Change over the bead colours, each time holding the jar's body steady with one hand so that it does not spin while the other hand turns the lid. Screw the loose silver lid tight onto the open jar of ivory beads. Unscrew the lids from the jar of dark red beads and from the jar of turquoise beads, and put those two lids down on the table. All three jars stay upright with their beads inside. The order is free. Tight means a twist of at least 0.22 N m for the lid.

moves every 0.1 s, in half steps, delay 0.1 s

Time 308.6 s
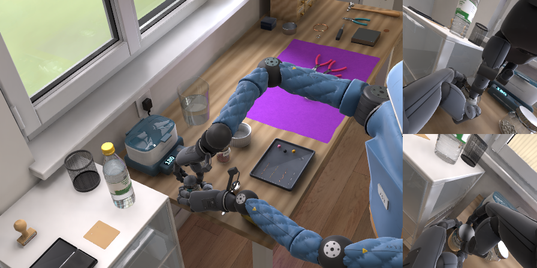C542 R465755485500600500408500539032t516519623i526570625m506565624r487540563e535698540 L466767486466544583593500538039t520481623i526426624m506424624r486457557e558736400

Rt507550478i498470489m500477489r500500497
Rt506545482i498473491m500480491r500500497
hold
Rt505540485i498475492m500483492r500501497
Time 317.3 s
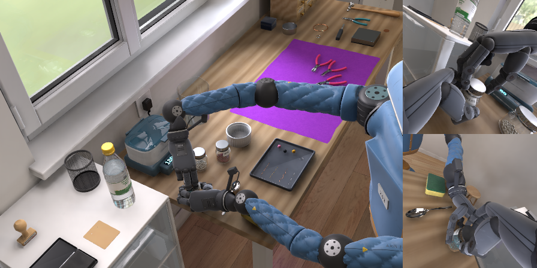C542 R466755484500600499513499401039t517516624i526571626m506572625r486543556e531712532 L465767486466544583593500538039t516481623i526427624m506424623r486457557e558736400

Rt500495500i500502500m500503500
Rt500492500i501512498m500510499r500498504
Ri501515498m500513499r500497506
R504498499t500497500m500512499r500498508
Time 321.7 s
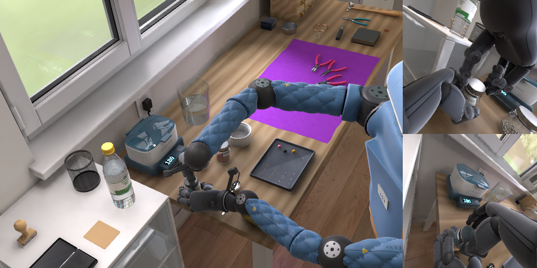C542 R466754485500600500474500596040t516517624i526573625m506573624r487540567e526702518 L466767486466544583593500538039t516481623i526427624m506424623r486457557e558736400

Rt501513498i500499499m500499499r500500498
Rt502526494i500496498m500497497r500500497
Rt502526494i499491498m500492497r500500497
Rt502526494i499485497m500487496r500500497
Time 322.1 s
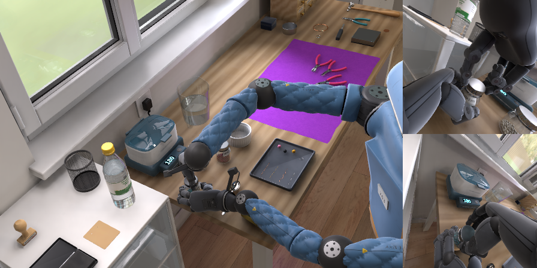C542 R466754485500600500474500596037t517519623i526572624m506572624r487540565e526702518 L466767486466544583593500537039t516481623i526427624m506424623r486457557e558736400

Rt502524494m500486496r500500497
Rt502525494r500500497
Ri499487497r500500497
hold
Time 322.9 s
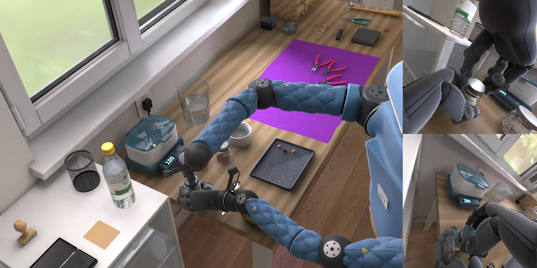C542 R466754485500600500474500596035t517519623i526571624m506571624r487541558e526702518 L466767486466544583593500538039t516481623i526427624m506424623r486457557e558736400

R504494499500448500500
R504494501500426500500e520482559
R502496502500410500500
R502494500500404500500
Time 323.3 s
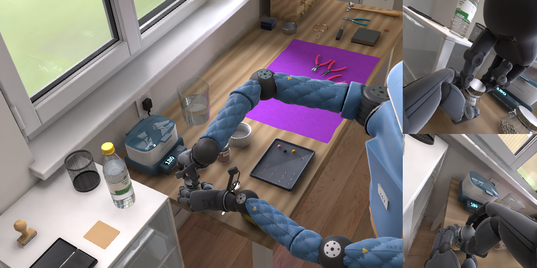C542 R466754484501600500443500582035t517519623i526571625m506571624r487542557e529697526 L466767486466544583593500538039t516481623i526427624m506424623r486457557e558736400

R504494499498404500500
R504494501498402500500
R504494501500402502500
R504494501500410502500e531510547
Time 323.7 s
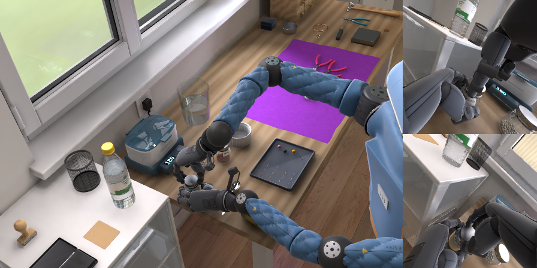C542 R466754484501600500403501523035t517519623i526571625m506571624r487542557e537699543 L466767486466544583593500538039t516481623i526427624m506424623r486457557e558736400

R504494501498418500500
R502494502498424500500
R502494502498428502500 Lt509448475i498528491
R502494502498430502500
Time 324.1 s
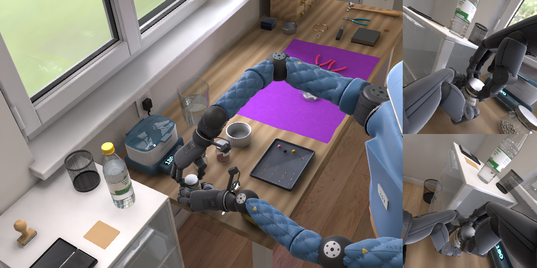C542 R466754484501600501408501460035t517519623i526571625m506571624r487542557e542701551 L466767486466544583593500538039t516481623i526428624m506424623r486457557e558736400

R502494502498430500500
R502494500498430500500
R502496500500428502500e476542468
R502494502500422502500e464558448
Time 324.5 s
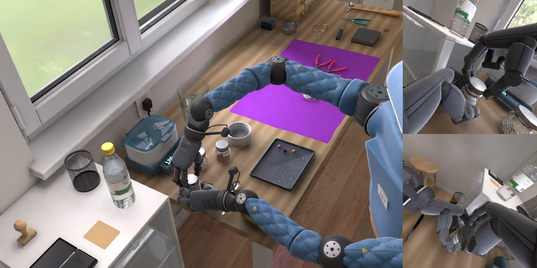C542 R466754484501600500441501419035t517519623i526571625m506572625r487542557e541705549 L466767486466544583593500538039t517481623i526427625m506424623r486457557e558736400

R505498503500416498500
R504496501500440498500
R504492499500476500500
R504490499m500487495r500501500
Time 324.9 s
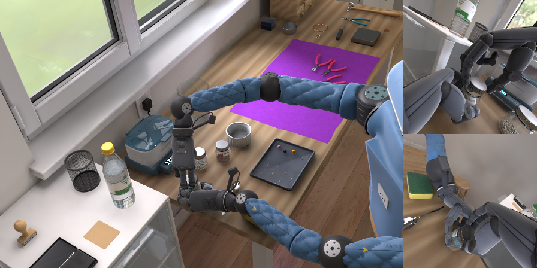C542 R466753485500600500492500400035t516520623i526571625m506572625r487542557e534712539 L466767486466544583593500538039t517481623i526428625m506424623r486457557e559736400

R502490500 L504496497
R502492498
hold
hold
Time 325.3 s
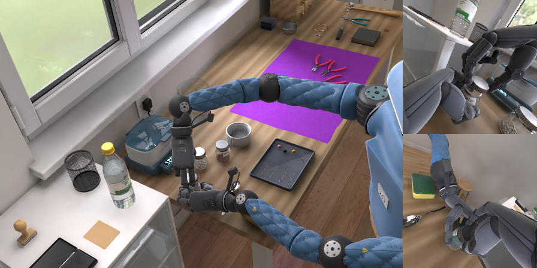C542 R466752485500600500493500400035t516519623i526571625m506572624r486543557e534712538 L466767486466544583593500538039t518481623i526428625m506424623r486457557e558736400

hold
R496478503500512500500 Lt506454481i498524493m500524491
R487462509500528500500 Lt502479495i499510498m500511497
R473470517500552502500 Lt500501500i500500501m500500501
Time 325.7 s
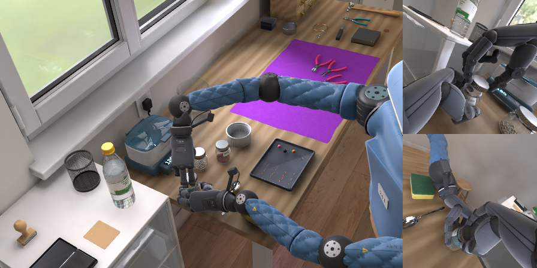C542 R465751485501600500490500401035t516519623i526571625m506572624r486543557e534711539 L466767486466544583593500538039t518481623i526428625m506424623r486457557e558736400

R460488524500572502500 Lt500501500i500499500m500499500
R455498529500582500500 Lt500501500i500499500m500499500
R456506527500580500500 Li500499499m500498499
R469534518500560502500e503502507 Lt500503500i500496500m500496500
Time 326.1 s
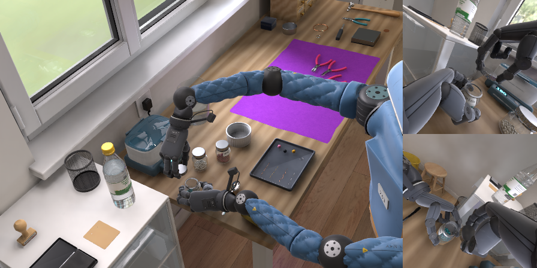C542 R457747491501600500443501418035t516519623i526571625m506572624r486543557e537709544 L466767486466544583593500538044t517484623i526425625m506422624r486457557e559736400

R481564510500538502500t504525494m500487496e502516502 L505494493t500510500i501490500m500489501r500502504
R493578505500518502500e497530496 L510486478t500512500i501488500m500487501r500503506
R500576500e499532494 L519476462t500507500m500492500r500502507e486502436
R504558497 L523470451t500502500i500497500m500498500r500501506e485498423
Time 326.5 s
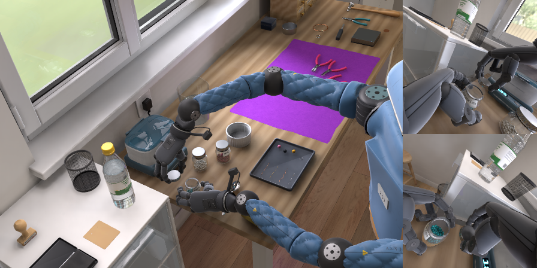C542 R452760494501600500420501440035t517519623i526571625m506571624r486543557e538712545 L466766484466544583593500538062t517492623i527416625m506412624r487459560e558737396

R504536497 L524458453500502500500m500502500
R504516499 L523436471500506500500t500499500m500504500r500500502
L525418493500514500500e482454461
L547438524500536500500e483446467
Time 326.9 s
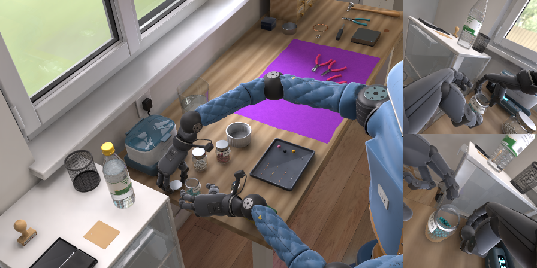C542 R452770494500600500420500440035t517519624i526571625m506571624r486543557e538716545 L471756475467544584593500536066t517494623i527413625m506411624r487460566e554735380

L569474544500556500500e485444474
L572502545500558500500e488446490
L567516542500554500500
L546532528500536500500
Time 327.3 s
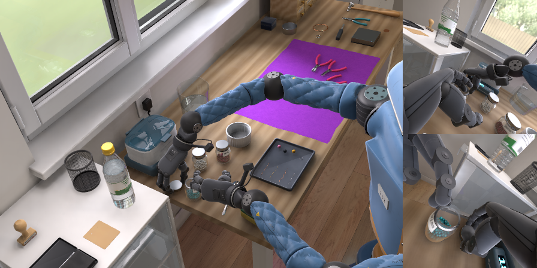C542 R452769494500600500420500440035t517519624i526571625m506571624r486543557e538716545 L484750483498544590600500503065t517494623i527413625m506413624r487460566e551723375

L518548507500514502500e501510518
L508542498e504528511
L506516499e502512508
L504498501500500500500e499498506
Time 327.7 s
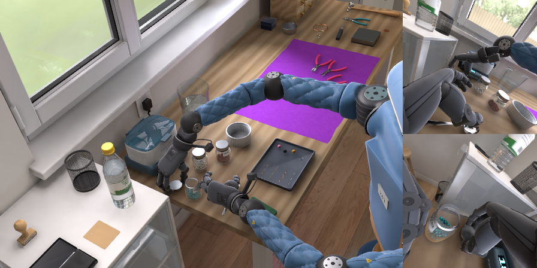C542 R452770494500600500420500440035t517519624i526571625m506571624r486543557e538716545 L490759487512544589599501486065t517494623i527413625m506413624r487460566e551722377

Le499496506
hold
L506498497
Rt502523495i499488497m500489497
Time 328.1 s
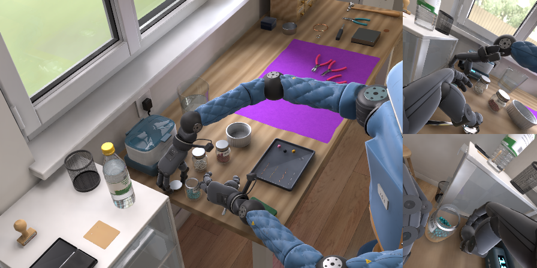C542 R452769494500600500420500440035t517519624i526571625m506571624r486543557e538716545 L490759487512544589599500486065t517494623i527413625m506413624r487460566e551723378

Rt501510499i500494499m500495499
Rt500499500i500501500m500500499
Rm500501500
Rt500499500i500502500m500502500
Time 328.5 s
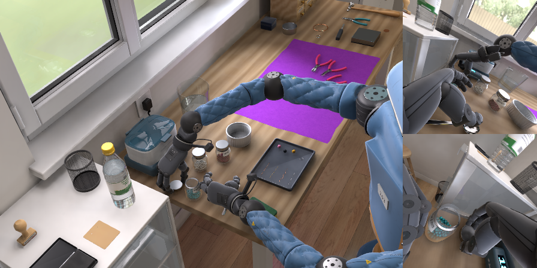C542 R452769494500600500420500440037t517517624i526571625m506572624r486543557e538716545 L490759487512544589599500486065t517494623i527413625m506413624r487460566e551723377

Rt500499500i500502500m500502500
Rt500497500i500504500m500504500
Rt500492500i501511500m500509500r500498504
Ri501514499m500510500r500499505
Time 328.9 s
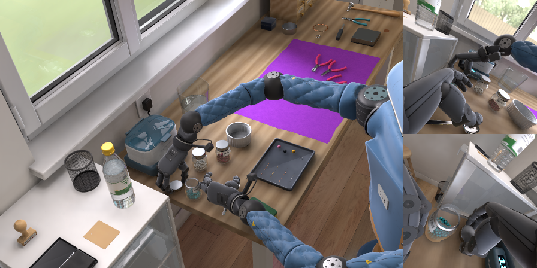C542 R452769494500600500420500440042t517515624i526574625m506575624r486543557e538716545 L490759487512544589599500486065t517494623i527413625m506413624r487460566e551723377

Ri501508500r500499505
Rr500499505
Ri500499500r500499505
Ri500499500
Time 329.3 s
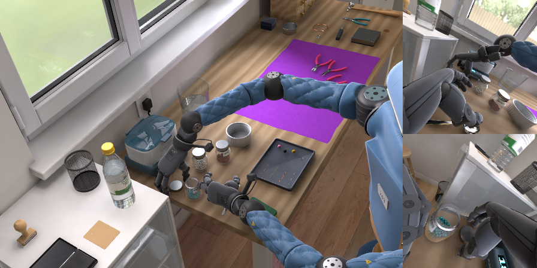C542 R452770494500600500420500440060t517508624i527586625m506584624r487541563e538716545 L490759487512544589599500486065t517494623i527413625m506413624r487460566e551723377

hold
hold
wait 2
R502478500
R502452500
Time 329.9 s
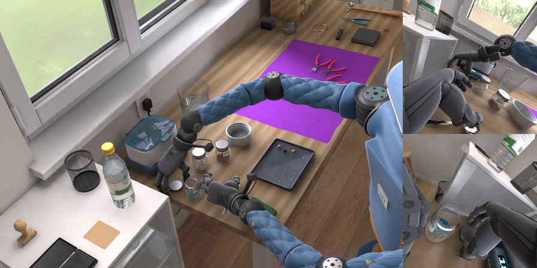C542 R452769494500600500420500440060t517508624i527585625m506585624r487541566e538715545 L490759487512544589599500486065t517494623i527413625m506413624r487460566e551723377

R504428497
R504416497500502500500
R509412502500508500500
R518414511500518500500
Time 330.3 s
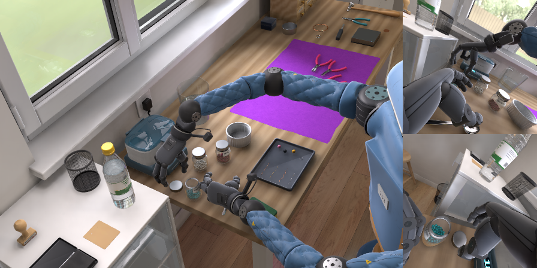C542 R452756494500600500420500440060t517508624i527585625m506585624r487541566e538711546 L490759487512544589599500486065t517494623i527413625m506413624r487460566e551723377

R535438524500536500500e522468530
R552470535500556500500e537482546
R561488543500570500500e537502542
R568490548500578498500 L504496499
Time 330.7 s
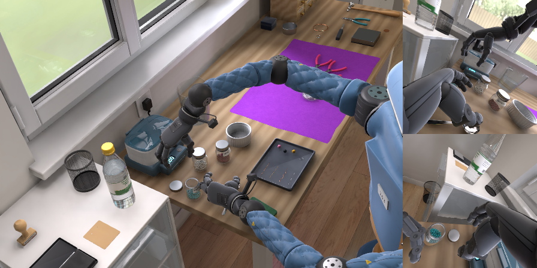C542 R459743499500600500407500464060t517508624i527585625m506585624r487541566e544705553 L490759487512544589599500486065t517494623i527413625m506413624r487460566e551723377

R573490551500582498500
R575492553500584500500
R573492553502584500500
R573492553502584498500e510490508
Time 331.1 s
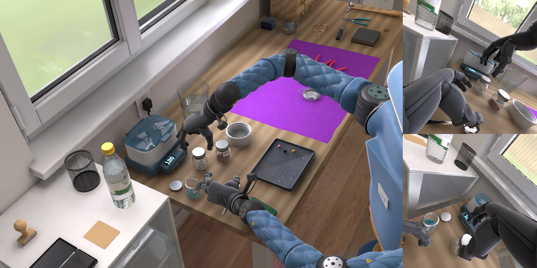C542 R474742510499600500403499525060t517508624i527585625m506585624r487541566e553705561 L490759487512544589599500486065t517494623i527413625m506413624r487460566e551723378

R568494548500578498500e505486503
R556494538500564498500e500496500
R540496527501544496500
R521496512501522496500
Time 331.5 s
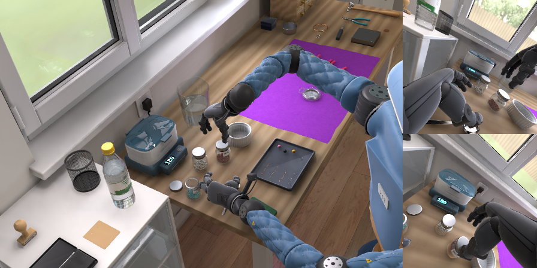C542 R488741521499600500432499574060t517508624i527585625m506585624r487541566e555703563 L490759487512544589599500486065t517494623i527413625m506413624r487460566e551723378

hold
R504498497
hold
hold
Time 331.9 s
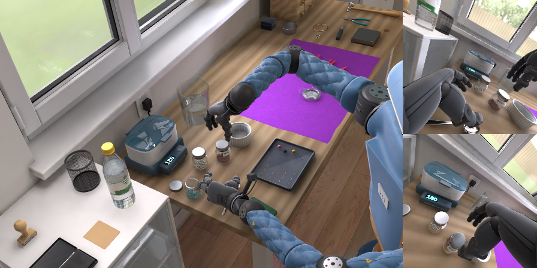C542 R491741523500600500440500580060t517508624i527585625m506585624r487541566e555704563 L490759487512544589599500486065t517494623i527413625m506413624r487460566e551723378

hold
L506498499
hold
hold
R502514498t500501500i500498500m500499500
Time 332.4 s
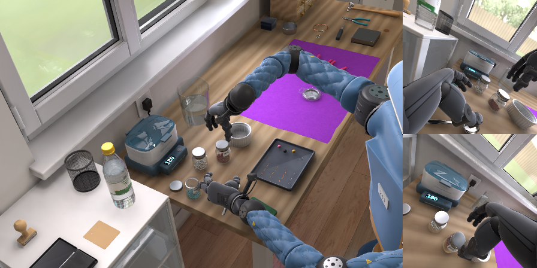C542 R491741523501600500440500580060t517508624i527585625m506585624r487541566e555704563 L490759487512544589599500486065t517494623i527413625m506413624r487460566e551723377

R502532500t500503500m500498500
R502540502t501513499i499493500m500494499r500500498
R504540499500500502500t500502500i500498500m500499500r500500501
R504538499t500498500i500501500m500502501r500500501
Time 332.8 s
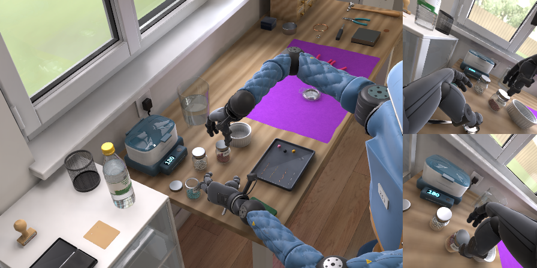C542 R491748523500600500440500580049t517515623i527581625m506581624r487541565e556706563 L490759487512544589599500486065t517494623i527413625m506413624r487460566e551723377

R502534500m500503501
R502520500t500497500i500502500
hold
hold
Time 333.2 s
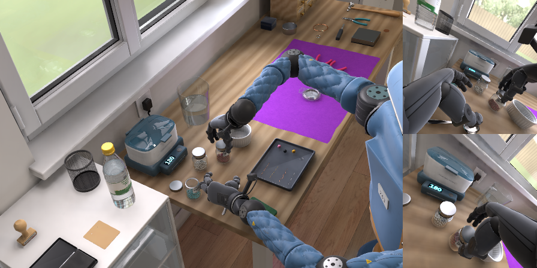C542 R491755523500600500440500580056t517511624i527583625m506584625r487541567e556708564 L490759487512544589599500486065t517494623i527413625m506413624r487460566e551723377

hold
Rt500505500i500495500m500495500
hold
Rt500505500i500495500m500495500
Rt500504500i500495500m500495500
Rt500504500i500495500m500495500
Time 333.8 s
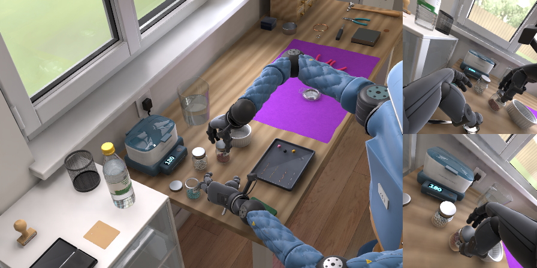C542 R491755523500600500440500580047t517515624i526578625m506579625r487541567e556708564 L490759487512544589599500486065t517494623i527413625m506413624r487460566e551723377

Rt500504500i500495500m500495500
Rt500504500i500495500m500495500
Rt500499500i500495500m500499500
Rt500501500i500499500m500499500
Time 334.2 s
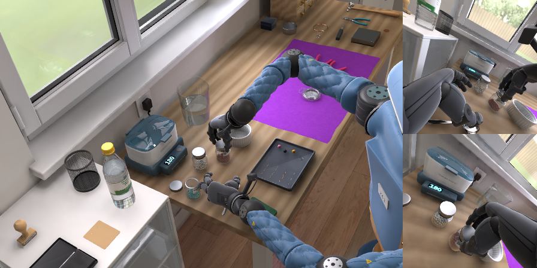C542 R491755523500600500440500580039t517518624i526573625m506574625r487541567e556708564 L490759487512544589599500486065t517494623i527413625m506413624r487460566e551723377

Rt502523495i499491498m500489497r500500498
Rt504540487i499483495m500481493r500500497
Rt503536488m500482493
Rt504539485i498480494m500479491r500500497
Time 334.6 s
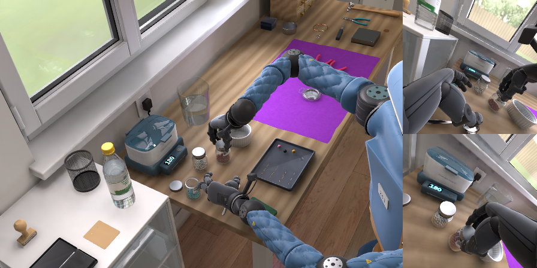C542 R491755523500600500440500580035t517520623i526571625m506573625r487541565e556708564 L490759487512544589599500486065t517494623i527413625m506413624r487460566e551723377

Rr500500497
Rr500500497
Rr500500497
hold
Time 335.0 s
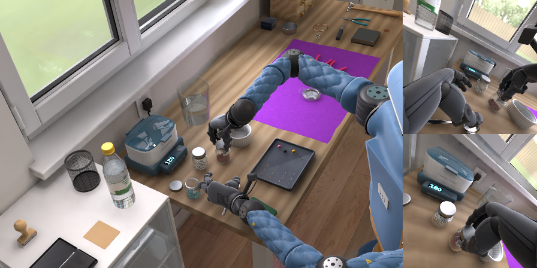C542 R491755523500600500440500580034t517521623i526571625m506573625r487541561e556708564 L490759487512544589599500486065t517494623i527413625m506413624r487460566e551723377

R504492489r500501497
R505486473
R503484455
R505490442r500501499e461494467
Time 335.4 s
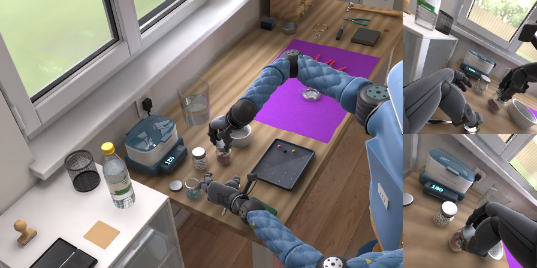C542 R491754520500600500440500580034t517521623i526571625m506573625r487541558e554708563 L490759487512544589599500486065t517494623i527413625m506413624r487460566e551723377

R506496436 L505504507
R506496434 L508514523e504512530
R505502442 L511522537500502498500e506520544
R504510458e474492468 L512520540e509522547
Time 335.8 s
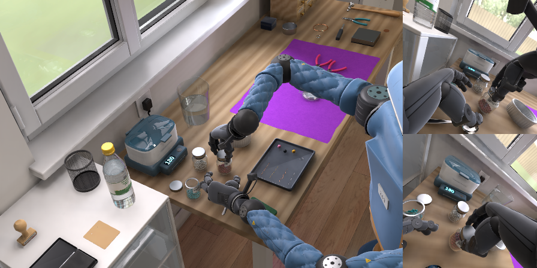C542 R491753507500600500440500580034t517521623i526571625m506573625r486542557e546707555 L491761489512544589599500486065t517494623i527413625m506413624r487460566e551724380

R504510477e484488481 L510518539e509520547
R504500489t505541484i498479493m500478491 L509516537e511516547
Rt505543482i498478493m500477490 L510512529e509510537
Le503502518
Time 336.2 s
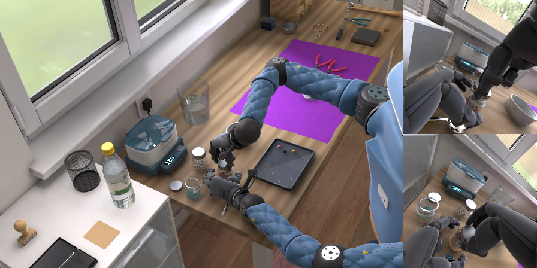C542 R492755501500600500440500580034t517521623i526571624m506573625r486542557e542706551 L492766498514544589599499485065t517494623i527413625m506413624r487460566e553729390

hold
R502498498
hold
hold
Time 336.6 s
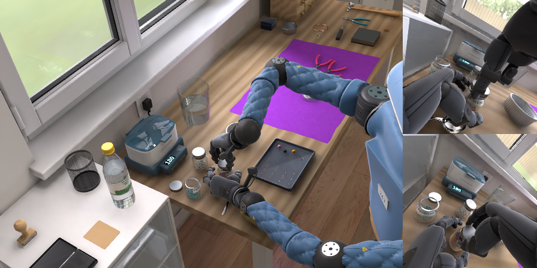C542 R492755501500600500440500580034t516521623i526570624m506573625r486542557e542706551 L492767500513544589599499485065t517494623i527413625m506413624r487460566e554730392

hold
L508496498
hold
hold
hold
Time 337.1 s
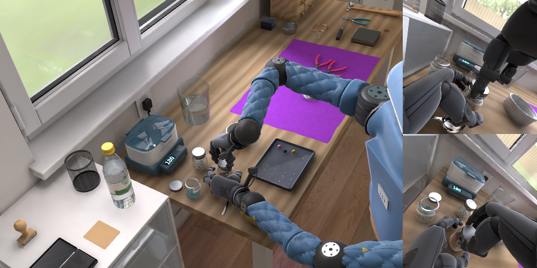C542 R492755501500600500440500580034t516521623i526570624m506573624r486542557e542706551 L492767500513544589599499485065t517494623i527413625m506413624r487460566e554730392

Lt500494501i500504500m500505501
hold
Lt500494500i500504500m500505500
Li500504500m500505500
Lt500497500i500504500m500505500
